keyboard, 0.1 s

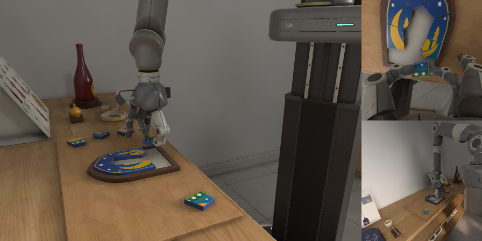R -91 322 802, -1 100 2, -55 -2 84, 34, tips 0 -30 158, 30 94 176, 0 27 160, -30 95 176. Camera 387, 0 31 95, 100 1 0

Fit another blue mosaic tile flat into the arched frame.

> a3 f4 w5 e4 x15
